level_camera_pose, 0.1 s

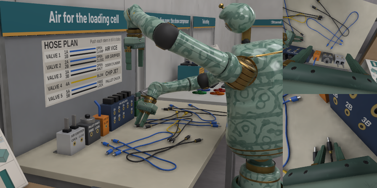R -13 516 1755, -42 82 -39, -68 1 74, 28. L -28 171 1461, 0 100 0, -40 0 -92, 110. Base. Camera 532, 0 20 98, 100 0 0
R497629689458582461432501574028 L493543615500600500460500408110 B500500500

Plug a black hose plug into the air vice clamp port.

R497630688
